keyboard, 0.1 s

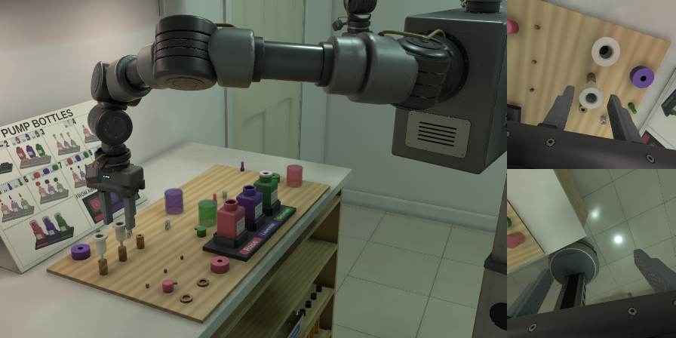R 309 296 1595, 0 100 0, 64 0 77, 110. L -277 492 983, 0 100 0, -91 0 41, 46. Base. Camera 595, 0 36 93, 100 0 0

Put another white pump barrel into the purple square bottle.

L> x24
